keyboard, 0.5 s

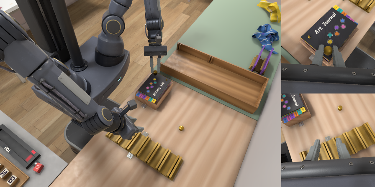R -12 693 371, 50 79 36, 58 0 -81, 38. L 76 746 708, 2 73 -68, -100 0 -3, 20. Base. Camera 849, 0 80 60, 100 0 0

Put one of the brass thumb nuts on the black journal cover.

L> f11 w1 x20
